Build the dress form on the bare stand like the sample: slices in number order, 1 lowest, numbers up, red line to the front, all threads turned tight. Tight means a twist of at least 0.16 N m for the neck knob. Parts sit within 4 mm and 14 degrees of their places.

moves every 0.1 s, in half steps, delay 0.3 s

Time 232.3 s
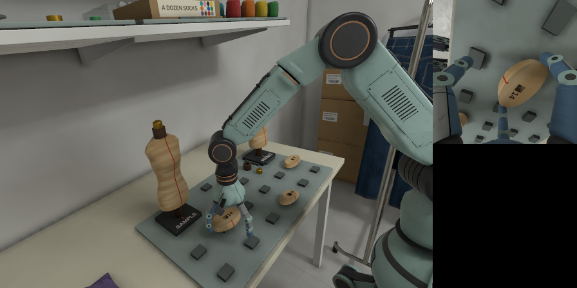C525 R501627381502600498433503574123t500434649i564531647m436531647e567510378

R520432556504498505500
R527434571505498507500
R529440577506498506500
R528440579508498506500
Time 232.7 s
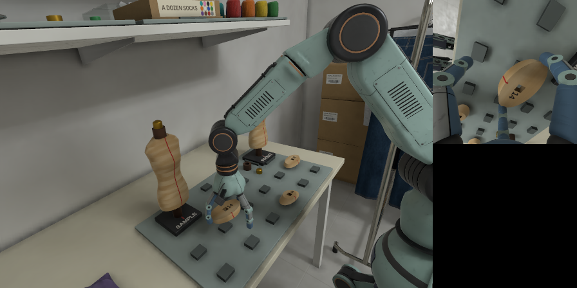C525 R503616386500600499433501574123t500434649i564531647m436531647e576504379

R528442577508496504500
R530440578506496504500
R531440580506498506500
R531440580508498506500
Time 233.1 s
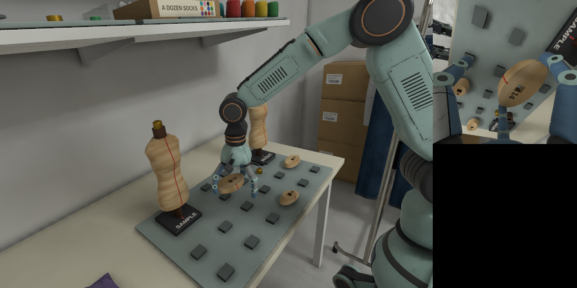C525 R509603403495600504432494573123t500434649i564531647m436531647e587499380

R528442577508498506500
R528442579508498506500
R528442579508498506500
R528442579506498506500
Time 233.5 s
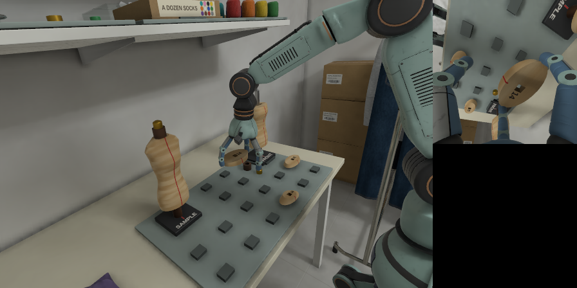C525 R515591419491599508430488571123t500434649i564531647m436531647e594496380

R530440578506498506500
R531440580508498506500
R529440581508498506500
R529440581506498506500
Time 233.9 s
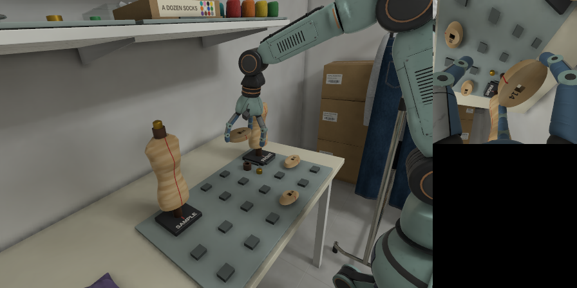C525 R523576439485598513430481569123t500434649i564531647m436531647e600495381

R528442579506498506500
R531442580508498506500
R530442578508498506500
R529442581509498507500
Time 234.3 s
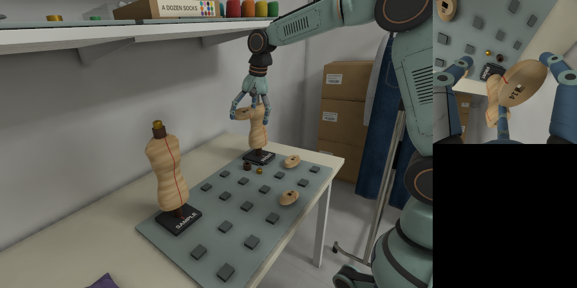C525 R529563456481597517430474566123t500434649i564531647m436531647e600495383

R529450581506498506500
R532462582506498504500
R530476583506498504500
R530488583
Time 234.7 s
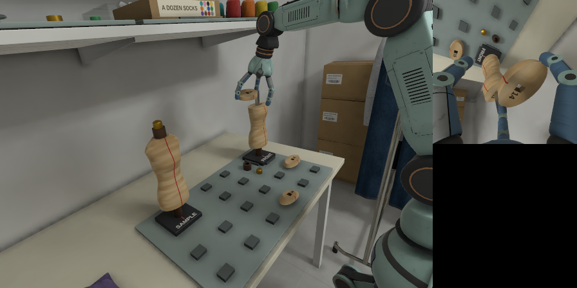C525 R536550474476594522430467563123t500434649i564531647m436531647e599498390

R526498573503500503500
R517512553
R507524531
R499522515
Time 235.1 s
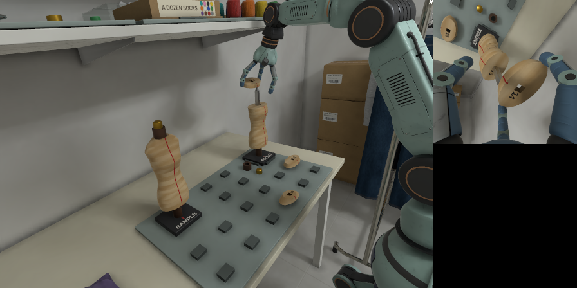C525 R542545490473593524430464562123t500434649i564531647m436531647e597502399

R494518506
hold
R501500497
R509490490499500496500
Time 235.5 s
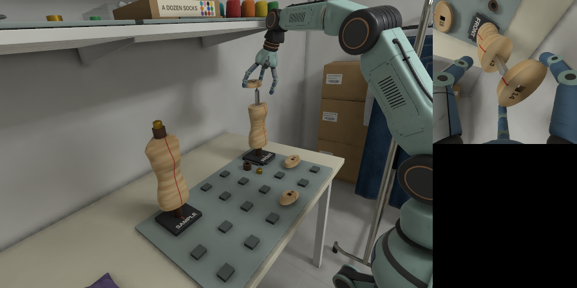C525 R544549499472593525430463561122t500434649i563531647m436531647e597506405

R516482486496500495500
R518486485494500494500
R518494485494500494500
R509498490496500495500
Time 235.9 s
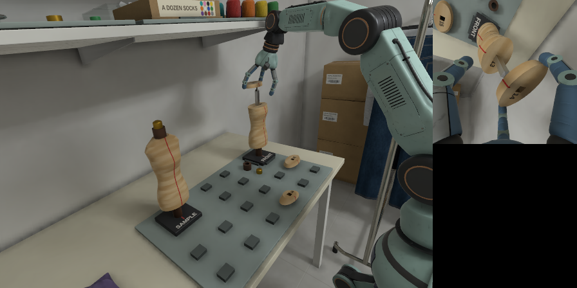C525 R544549498473593525430464561122t500434649i563531647m436530647e597506405

hold
hold
hold
hold
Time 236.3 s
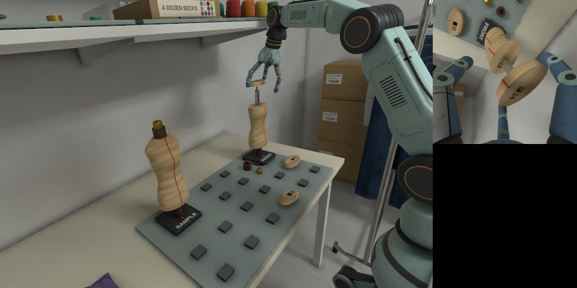C525 R548547495477595521428469563122t500434649i563531647m436530647e597505405

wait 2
R502512499502496499500
R503524501506494498500
R502532499
R500536500
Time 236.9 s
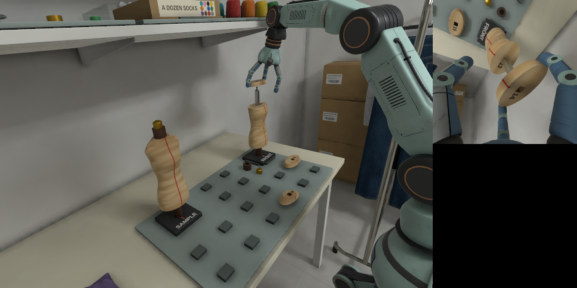C525 R548548495477595521428469562122t500434649i563531647m436530647e597505404

R500540500
R500546500
R500558500
R500564500i487496502m513496502
